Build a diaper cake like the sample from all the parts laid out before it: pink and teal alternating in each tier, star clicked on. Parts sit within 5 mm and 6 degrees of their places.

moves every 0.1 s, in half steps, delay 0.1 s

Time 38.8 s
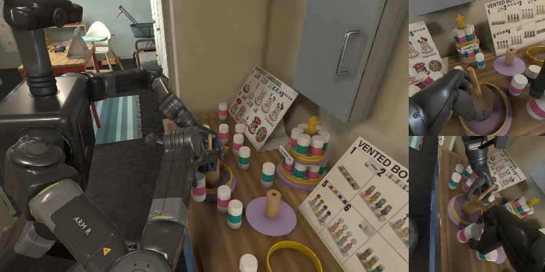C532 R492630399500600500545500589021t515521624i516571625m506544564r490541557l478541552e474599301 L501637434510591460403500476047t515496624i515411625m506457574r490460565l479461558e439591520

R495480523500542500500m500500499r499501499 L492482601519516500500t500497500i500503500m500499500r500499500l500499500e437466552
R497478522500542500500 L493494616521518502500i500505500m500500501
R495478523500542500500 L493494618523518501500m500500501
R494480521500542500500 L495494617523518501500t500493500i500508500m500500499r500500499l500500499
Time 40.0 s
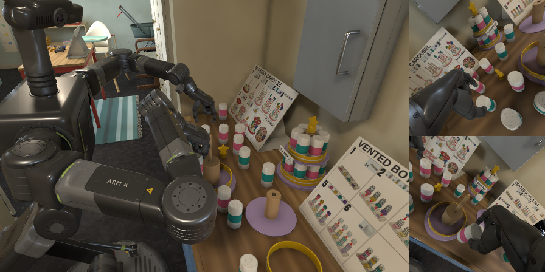C532 R490619412500600500598500521021t515521624i516571625m506545562r490542556l478542551e492584335 L497632498500600498400500509035t515488625i515419626m506456574r490460566l478461559e404579540

R497480516500540500500e508430556
R497486509500526500500e503454537
Re500478515
hold
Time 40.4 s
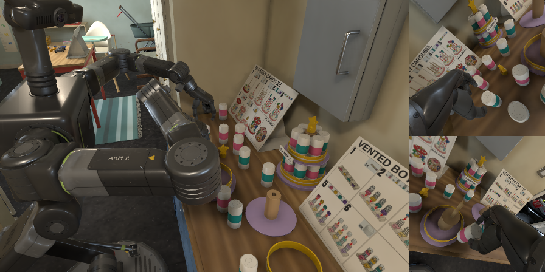C532 R490616415500600500600500499021t515521624i516571625m506545562r490542556l478542551e492575342 L497632500500600500401500510035t515488625i515419626m506456574r490460566l478461559e404579540

R499498498500500500500
R497498499 L499496498
hold
R497496503500508500500e500486513
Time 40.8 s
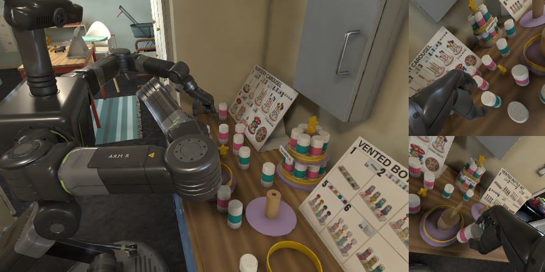C532 R490616415500600500600500498021t515521624i516571625m506545562r490542556l478542551e492574342 L497632500500600500401500510035t515488625i515418626m506456574r490460566l478461559e404579540

R497492509500524500500e500462532
R497490518500536500500e496442552
R497492522500542500500e492436559
R495496525500542500500e488436561
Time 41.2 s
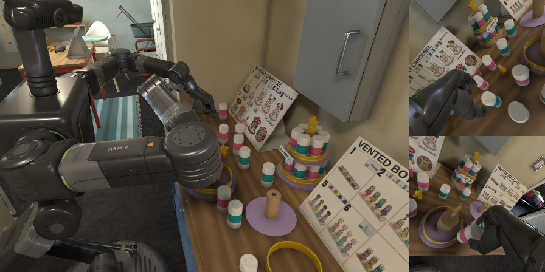C532 R490615418500600500598500482021t515521624i516571625m506545562r490542556l478542551e492565350 L497632500500600500401500510035t515488625i515419626m506456574r490460566l478461559e404579540

R495500523500542500500e484440562 Le502502499
R497502522500542500500e481444559 L499498496
R497502524500542500500e477446560
R495504525500542500500e474452563
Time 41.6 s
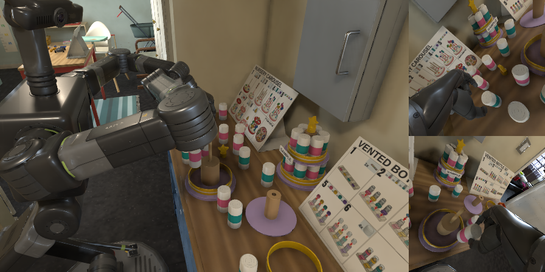C532 R489615423500600500589500454021t515521624i516571625m506545562r490542556l478542551e488554362 L497632500500600500401500510035t515488625i515418626m506456574r490460566l478461559e404579540

R495504525500540500500e476462556
R496502520500534500500e478472549
R496500514500528500500e482480537
R496500508502518499500e484484530
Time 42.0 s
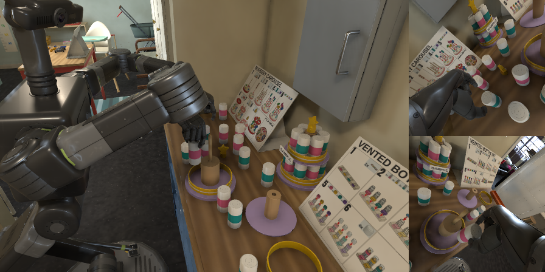C532 R488616428500600499575500433021t515521624i516571625m506545562r490542556l478542551e483548372 L497632500500600500401500510035t515488625i515418626m506456574r490460566l478461559e404579540

R497500503502512499500
R498498501e492490509
R500498500500502500500e492490509
Re496494506
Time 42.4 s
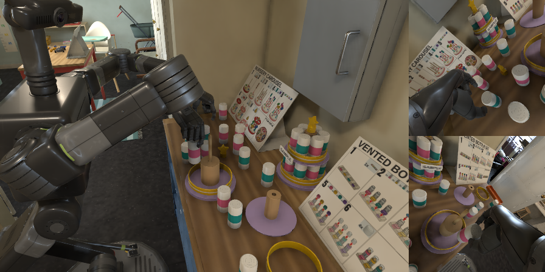C532 R488617429500600500569500428021t515521624i516571625m506545562r490542556l478542551e482545374 L497632500500600500401500510035t515488625i515418626m506456574r490460566l478461559e404579540

hold
hold
hold
hold
R499496496 L499498496
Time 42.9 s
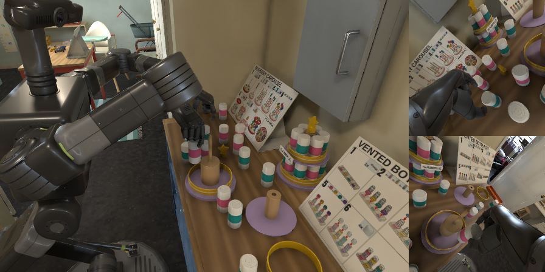C532 R488617429500600500569500428021t515521624i516571625m506545562r490542556l478542551e481545374 L497632500500600500401500510035t515488625i515418626m506456574r490460566l478461559e404579540

R496496495 L500498494
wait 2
R499498498
hold
R499500498
R497510497e494494508
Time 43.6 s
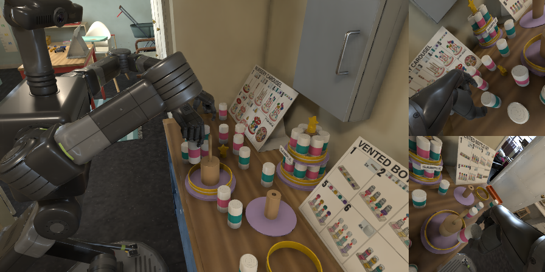C532 R488616429500600500569500428021t515521624i516571625m506545562r490542556l478542551e482545374 L497632499500600500401500510035t515488625i515418626m506456574r490460566l478461559e404579540

R497522497
R497538497
R497550497
R499562496501500497500
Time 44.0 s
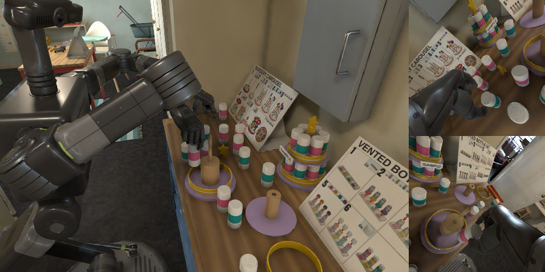C532 R488621429500600500569500428021t515521624i516571625m506545562r490542556l478542551e481546375 L497632499500600500401500510035t515488625i515418626m506456574r490460566l478461559e404579540

R499568498e521558512
R499564498e526572509
R497558499t501510498i501488497r500501500e521566506
R499544496t500504499i500496499e509542510 L499508496
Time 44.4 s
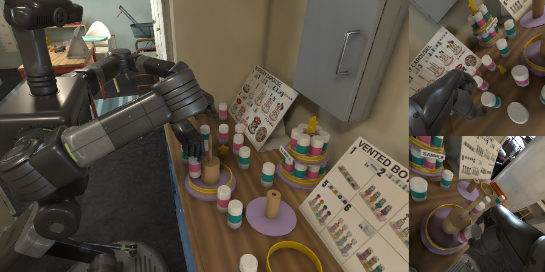C532 R488634429501600500569499428021t515521624i516571625m506545562r490542556l478542551e485556377 L497632499500600500401500510035t515488625i515418626m506456574r490460566l478461559e404579540

R497536497501500502500t500499500i500501500r500499500e508538506 L497522497
R497520499t500499500r500499500e507530502 L497538497
R499510498t500499500i500502500 L497548497t500498500i500502500
R501500497500500500500t500498500i500502500 L499546496t500495500i500505500
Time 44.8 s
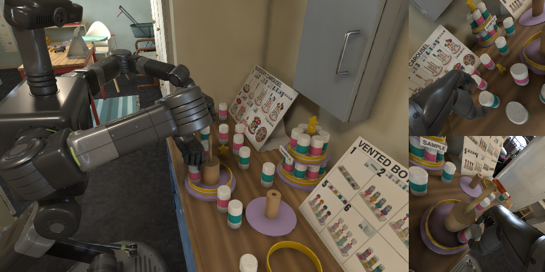C532 R488642429500600500569500428025t515519624i515573625m506545562r490542556l478542551e487565377 L497638499500600500401500510035t515488625i515419626m506456574r490460566l478461559e405582540

R499496496t500498500i500502500 L499536498
R497484497 L499520498t500496500i500505500
R499468496t500498500i500502500m500499503r500499502l500499502 Lt500496500i500505500
R508452485500496500500t500495500i500507500m500499506r500499504l500499503 L499498496i500505500
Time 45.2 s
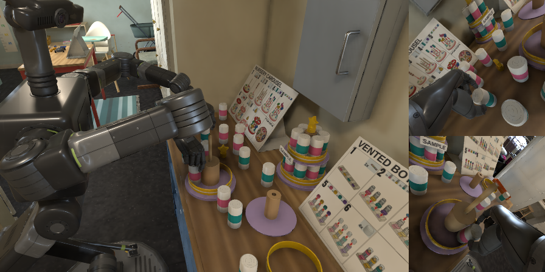C532 R488640429500600500569500428028t515517624i515575625m506545562r490542556l478542551e487563377 L497644499500600500401500510028t516483625i515424626m506456574r490460566l478461559e405584540

R519446469500490500500m500500507l501498506 Lt499496500i499505500
R536452442500482500500t500496500m500500506r500499506l500500504 Lt499496500i499501500
R550464421500474500500m500500506l500500502 Lt500496499i500505499m500500499r500500499
R561476415500470500500r500500504l500500502e503474392 L497484499t501491498i502511498m500500497r500500497l501499498
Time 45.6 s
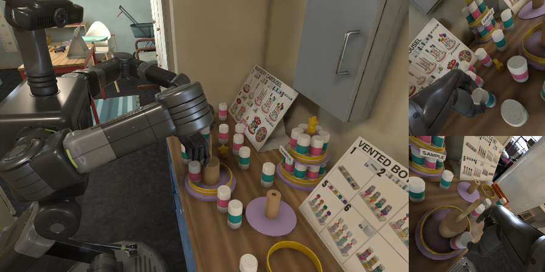C532 R492632423500600500574500432035t515513624i515581625m506544570r490540561l478540556e488558369 L497644499500600500401500510024t515481625i515427626m506456574r490460566l478461559e405584540

R566480424500470500500r500500502e497478398 L498466494500498500500t501486497i502516496l501499497
R573484452500470500500m500500501r500500502 L496442480499492498500m500500497r500500497
R579492477500470500500l501500501 L493428458500486500500t501485497m500500497r500500497l501500498
R590498507499470498500 L491418438500478500500m500500497r500500497l500500498
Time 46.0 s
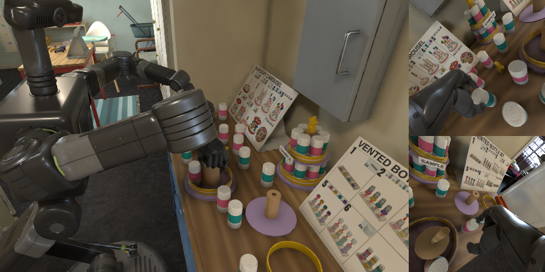C532 R505628410499600500586500448036t515512624i515582625m506544574r490540565l478540558e489554349 L497639498500600500400500509022t515480624i515429625m506456571r490460563l479460557e405582540

R596506526499470498500l500500501e505516503 L488416424500474500500t502485497m500500497r500500497l500500498e545464483
R601508541501470497500e509518520 L488420416500472500500m500500497r500500497l500500498e559454475
R601508546502470499500l500499501e509522527 L487424412501470502500e571456467
R601508546502470499500e510528532 L485440406501470502500m500500497r500499497l500499498e578460461
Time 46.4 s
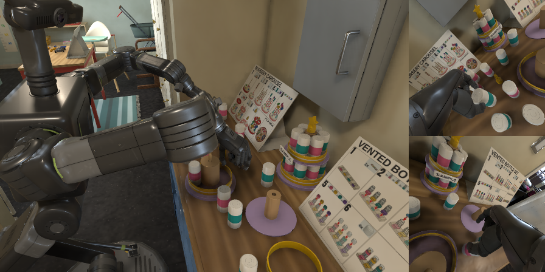C532 R523629414500600499594500467036t515512624i515582625m506544574r490540566l478540559e489557347 L495623484500600500400500492021t515479624i515430625m506456567r490460560l479460554e413575537

R601508546501470497500e510532537 L483458400500470500500e586462447
R596508545501472497500e510534545 L482478392500472500500m500500497l500499498e594464432
R587506542501474497500e508536544 L483494388500472500500
R570504534502478499500e504528539 L483504388501472502500m500499498r499499499l500499499
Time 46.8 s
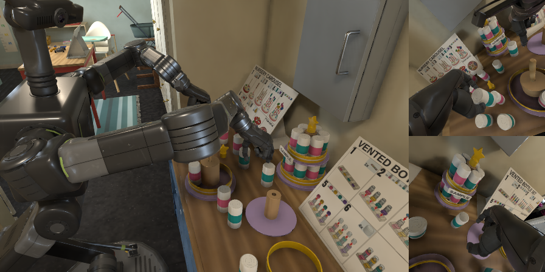C532 R543631423500600499599500487036t515512624i515582625m506544574r490540566l478539559e491563354 L493615466500600500404500472021t515479624i515430625m506456564r490459557l478459552e429568528

R547504523502486499500e503524528 L485506394501474502500
R523500514501492497500e501514516 L487502412500478500500
Re500506506 L488500437500484500500
L490500461500490500500
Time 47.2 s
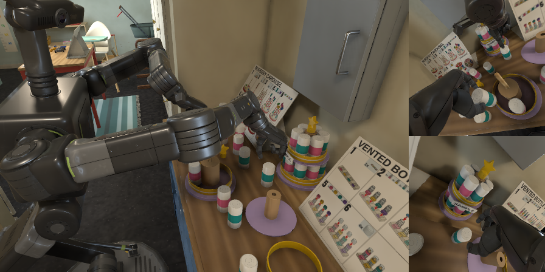C532 R554632428500600499600500498036t515512624i515582625m506544574r490540566l478539559e492567360 L490616444500600500411500455022t515479624i515430625m506455562r490458556l478458551e449564508

R496498501 L495500478500494500500
L497500490
hold
hold
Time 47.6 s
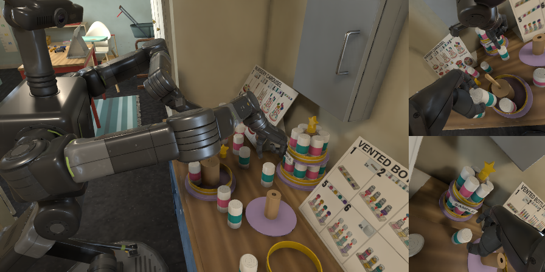C532 R554632428500600499600500498036t515512624i515582625m506544574r490540566l478539559e492567360 L490616440500600500413500451022t515479624i515430625m506455562r490458556l478458551e451563504

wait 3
R498496501 L498498501
hold
R496496501
L498498501
hold
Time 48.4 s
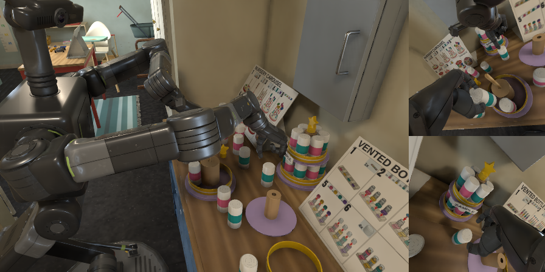C532 R554632429500600499600500498036t515512624i515582625m506544574r490540566l478539559e492567360 L490616440500600500413500451022t515479624i515430625m506455562r490458556l478458551e451563505

hold
L498510501
R498500501 L496526501
R498512501 L496542501
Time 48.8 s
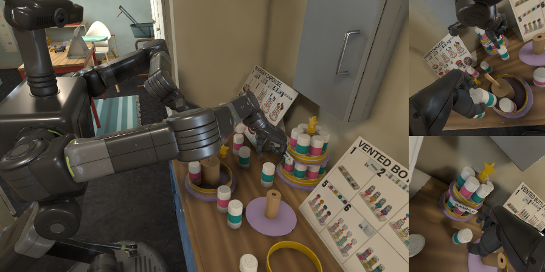C532 R554632429500600499600500498036t515512624i515582625m506544574r490540566l478539559e492567360 L490618440500600500413500451022t515479624i515430625m506455562r490458556l478458551e451564505

R498526501 L496552499499500498500
R497542499503500501500 L497562499
R497550499t500503500i500497500 L497568499
R497546499t500505500i500495500 L499564498499500498500e507534496
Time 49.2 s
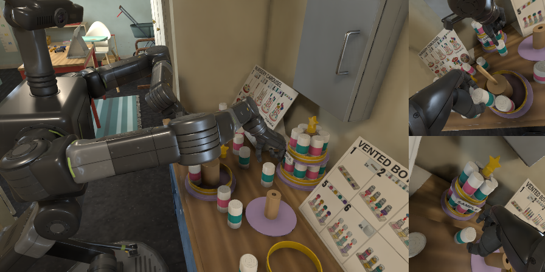C532 R554639429500600500600500498035t515512624i515581625m506544574r490540566l478539559e492571360 L489630440500600500413500451022t515479624i515430625m506455562r490458556l478458551e453572505

R497536499i500495500 L497556499t500489498i501510498r500499500e504528501
R498518501t500504500i500495500 L497544499500500500500t500496500i500503500e504524499
Rt500504500i500495500 L498536501501500502500t500501500i500499500r500501500e503522497
Ri500495500 L500520500t500501500i500499500r500501500
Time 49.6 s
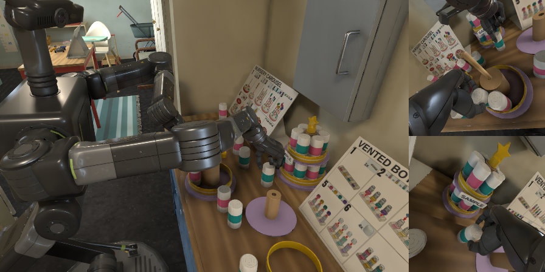C532 R554644429500600500600500498028t515517624i515575625m506544574r490540566l478539559e493574361 L489640440500600500412500452023t515480624i515429625m506455562r490457556l478458551e453576504

Rt500503500i500495500 Lt500502500i500499500
Rt500499500i500499500 Lt500502500i500498500
R497494499t500505500i500495499r500500499 L497496499
R497480499t501511499i501490498m500500497r500500497l501501498 L497484499
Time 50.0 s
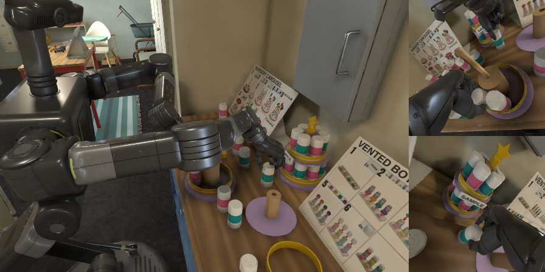C532 R554644429500600500600500498025t515518624i515572625m506544574r490540566l478539559e493574361 L489641440500600500413500452027t515483624i515426625m506455562r490459556l478458551e454578504

R492462496t501515497i501487497 L499468503i500498500m500500501
R470444484m500500497r500500497l501501497e498460473 L504454520t500505500i500494500m500501505r500502503l500501501
R443436472t501514497i502485497m500500497r500500497e494442454 L511452541500502500500i500494500m500502507r500501506l501502505
R421430458m500500497l500500498 L519466572500504500500i500495500m500502508r500501505l500501504
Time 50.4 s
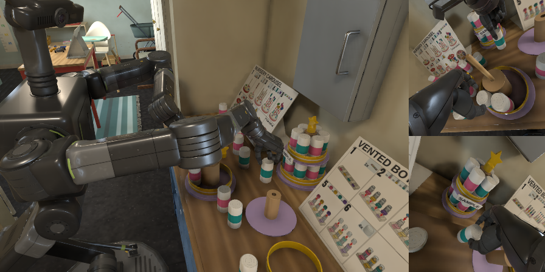C532 R550637427500600500600500498021t515521624i515571625m506544571r490540563l479540557e492570359 L490635442500600500413500452031t515485624i515422625m506456565r490460558l478459552e453575505

R410432455m500500497r500500497l500500498 L524484595500508500500t500502500m500500506l500501503
R404436451m500500497l500500498 L529496610500508500500m500499504r500500502l501502503
R403434451m500500497r500501497l500501498e477448434 L532498614500508500500m500499503r500500502l501501503e423502575
R403436453e472448440 L532496614500506500500r500500502e423500567
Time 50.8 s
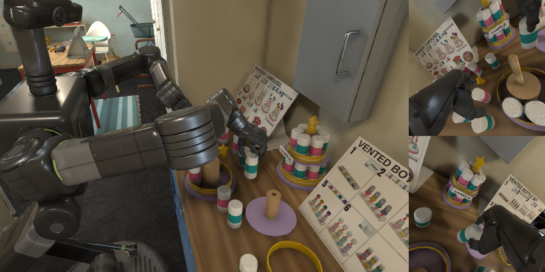C532 R531623417501600501600499498021t515521624i516571625m506544566r490540559l479540554e489556341 L496633464500600500410499456035t515488624i515419625m506456573r490460563l479462557e437573523

R403440458m500500497r500501498l500501498 L530496612502506499500r500500502e429504554
R402454475 L529496610501506497500r500500502l500500501e431506547
R400470494 L529498610499508498500l500500501
R400492521m500501499r500501499l500501499 L531496610500508500500l500500501
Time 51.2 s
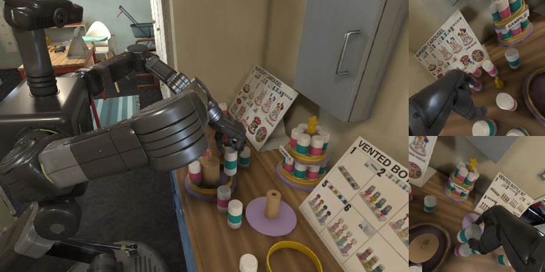C532 R515614411501600501600499498021t515521624i516571625m506544564r490541557l478541552e485550334 L501632483500600500408500460035t515488624i515419625m506456574r490460565l479461559e426574530

R405506539 L530498612500506500500
R423514541 L531496610500506500500
R441512533r499501499 L531496612499506498500e465502515
R462508520 L530496608501508497500
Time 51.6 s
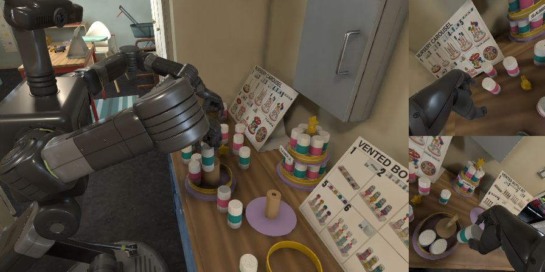C532 R497615419500600500600500498022t515521624i516571625m506545563r490542556l478542551e485547343 L507632508499600499406499465035t515488624i515419625m506456574r490460566l478461559e415576536

R478502511 L530494608501508497500
R490500503 L530496608502508499500
R496498499 L531496610502506499500
L531496610502506499500
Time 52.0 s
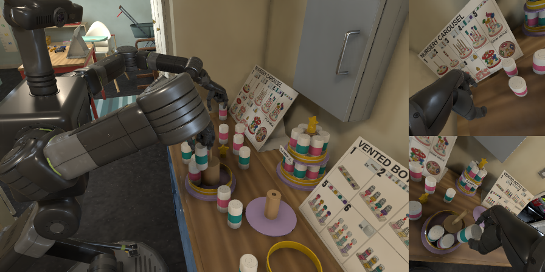C532 R494616420500600500600500498022t515521624i516571625m506545563r490542556l478542551e485546346 L513632527500600500405500469035t515488624i515419625m506456574r490460566l478461559e412576537

L531496610500506500500
L529494604499508498500e532504488
L526496595501506497500
L520494576503504497500
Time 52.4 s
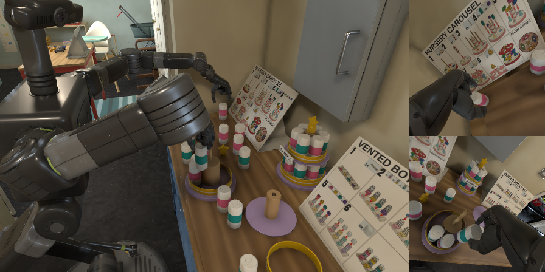C532 R494616420500600500600500498022t515521624i516571625m506545563r490542556l478542551e485546346 L519632551500600499403500474035t515488624i515419625m506456574r490460566l478461559e418578535

L511496549502504499500
L505496523
hold
hold
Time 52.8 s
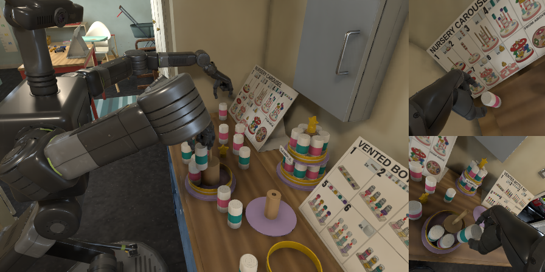C532 R494616420500600500600500498022t515521624i516571625m506545563r490542556l478542551e485546346 L521632558500600499403500476035t515488624i515419625m506456574r490460566l478461559e422580533

hold
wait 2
R499500496 L499496496
hold
hold
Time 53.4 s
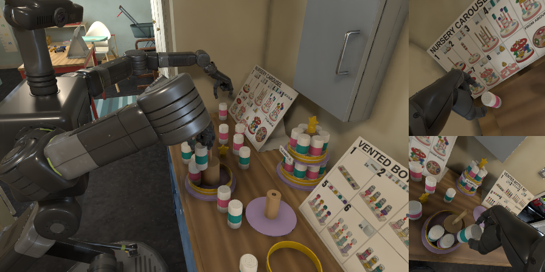C532 R494616420500600500600500498022t515521624i516571625m506545563r490542556l478542551e485546346 L521632558500600500403500476035t515488624i515419625m506456574r490460566l478461559e422580533

R499498498
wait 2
R499510496e499498504 L499510496
R499524496 L499524496
R499542496 L499542496
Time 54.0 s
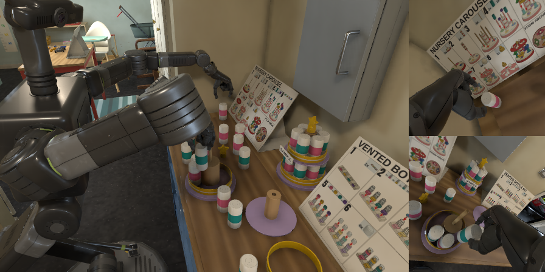C532 R494617420500600501600500498022t515521624i516571625m506545563r490542556l478542551e485546346 L521632558500600500403500476035t515488624i515419625m506456574r490460566l478461559e422580533

R499552498503500497500 L499548498t500497500i500503500
R499564496505500496500 L499546498t500495500i500505500
R497568497505500496500 L497536499i500505500
R497564497e514538519 L497518497t500496500i500505500
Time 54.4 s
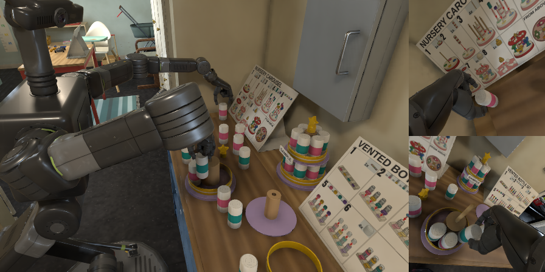C532 R495629420501600502600499498022t515521624i516571625m506545563r490542556l478542551e488554348 L521642558500600500403500476031t515485624i515422625m506456574r490460566l478461559e423585533

R497556497t501510498i501490498e511530520 Lt500496500i500505500
R499544498498500501500t500503500i500496500 Lt500496500i500505500
R499536498495500504500t500499500i500501500 Lt500496500i500505500
R500520500t500499500i500501500 Lt500496500i501500500
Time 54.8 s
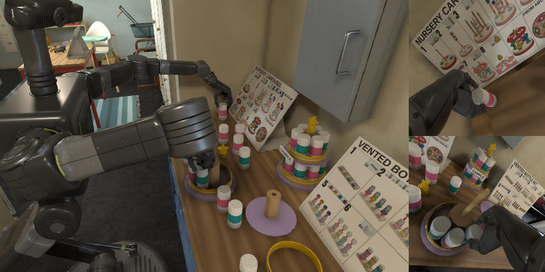C532 R494640420501600502600499498023t515520624i515572626m506545563r490542556l478542551e490559351 L521644558500600500403500476024t515481624i515427625m506456574r490460566l478461559e422585533

Rt500499500i500502500 L499494498t500496499i501505499
Rt500498500i500502500 L499482496t500491498i501510498m500500497r500499498l501499498
R499494496t500497500i500502500 L497466490t501487498i501516497r500500497
R499484496 L487454466500504500500i501514497m500500497r500500497l501499497
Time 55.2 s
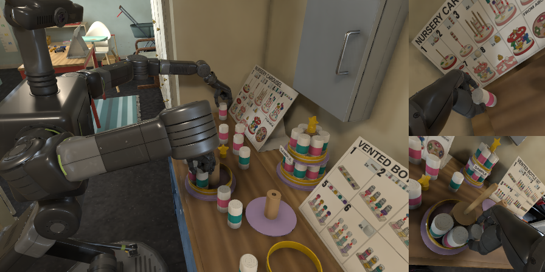C532 R495642420500600500600500498026t515518624i515574626m506545563r490542556l478542551e490560352 L521643558500600500403500476022t515480624i515428625m506456573r490460565l479461558e422584533

R501470496i500502500m500499504r500500503l501498502 L478452438500508500500t502485497i502514497m500500497r500500497e466470517
R505456490500496500500t500495500i500507500m500498507r500499504l500499503 L470458411500512500500t501485497m500500497r500500497l500500498
R512452479500490500500m500498508r501497504l501498505 L465462396500514500500m500500497r500500497l500500498
R526464464500478500500m500500506r500499505l500499503 L462466388500516500500t501486497m500500497r500500497l500500498
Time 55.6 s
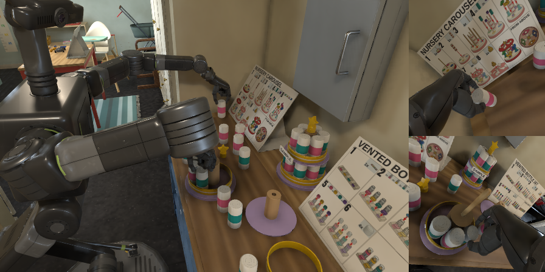C532 R495636419500600500600500500032t515514624i515579626m506543568r490542559l478541554e489556347 L517635545500600500402500481021t515479624i516429625m506456569r490460561l479460555e414579537

R540482447500470500500m500501504e483494409 L462466386500516500500
R548494439500464500500m500501503r500500504l500500502e477500402 L462468386501514502500m500500497r500499497l500499498
R549494438500464500500r500500502 L462468386499514503500
R547496443500466500500r500500502 L462468386498516501500m500500497l500499498e490486503
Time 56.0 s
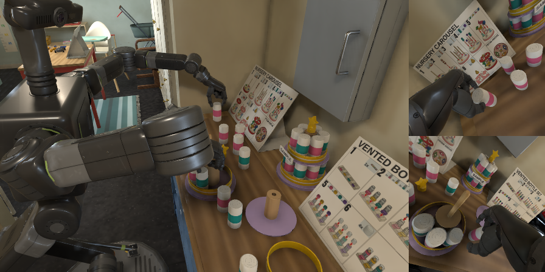C532 R503632410500600500598500520036t515512624i515582626m506544573r490540564l478540557e485555328 L510629523500600501400500491020t515478624i516429625m506456565r490459558l479460553e409576538

R540496449500470500500r500500502l501500501 L463466390498516501500e497480499
R530496461500476500500 L463468390500516500500m500499498r500499499l500499499
R521492472501484497500l500500501 L464464388500516500500
R508500485500492500500l500499501 L460472387499516503500
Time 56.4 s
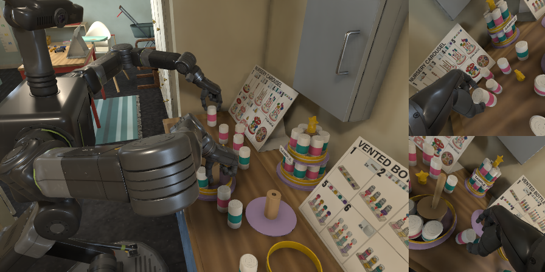C532 R511631401500600500592500538036t515512624i515582626m506544574r490540566l479540558e481557316 L504622502501600501400501502021t515478624i516429625m506456563r490458556l478458551e409573538

L462468388499516503500r499499499
L464468388498516501500
R499498498 L469470388500514500500e540472481
L477478388500514500500e552474473
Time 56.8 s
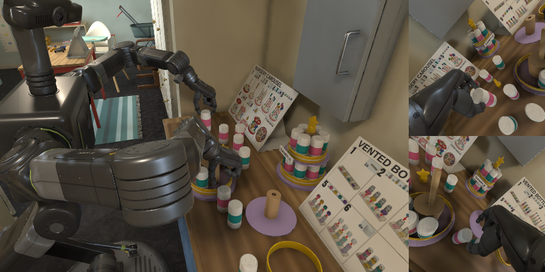C532 R512632400500600500592500540036t515512624i515582626m506544574r490540566l478539559e480557315 L497617480500600500401500512021t515478624i516429625m506455562r490458556l478458551e415570535

L486484385500516500500e562474465
L500496387500516500500e575482453
L510502394500514500500e575484451
L513506416498510501500
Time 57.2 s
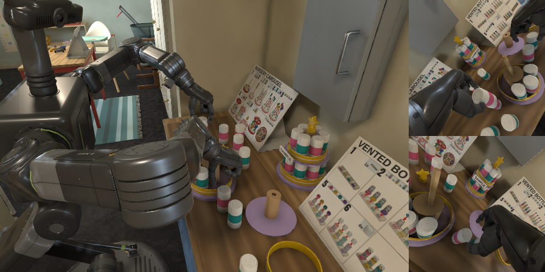C532 R512632400500600500592500540036t515512624i515582626m506544574r490540566l478539559e480557315 L495615460500600500402500521021t515478624i516429625m506455562r490458556l478458551e425566530

L512504438498508501500
L505500463
L502500479500504500500
hold
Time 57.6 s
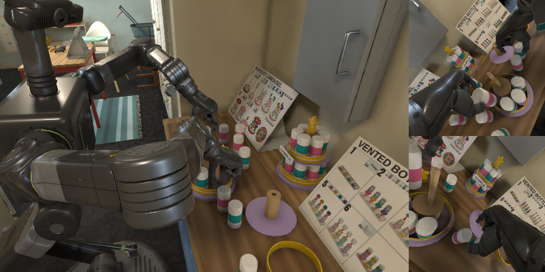C532 R512632399500600500592500540036t515512624i515582626m506544574r490540566l478539559e480557315 L498616447500600500404500527021t515478624i516429625m506455562r490458556l478458551e435565523

hold
L498498501
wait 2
Lt502486497i501514497r500499500
hold
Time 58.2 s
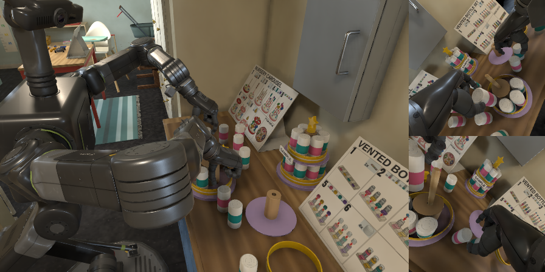C532 R512632400500600500592500540036t515512624i515582626m506544574r490540566l478539559e480557315 L498616446500600500404500528021t515478624i516429625m506455562r490457556l478458551e436565522

R497498503 L496500501
hold
hold
L498498501
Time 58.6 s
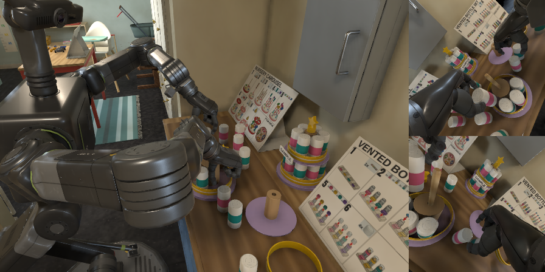C532 R512632400500600500592500540036t515512624i515582626m506544574r490540566l478539559e481557315 L498616446500600500404500528021t516478624i515429625m506455562r490457556l478458551e436565522

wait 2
R498512501 L501510502
R498526501 L501524504
R498544501 L501540504
R498548501t500503500i500497500 L501550502499500498500
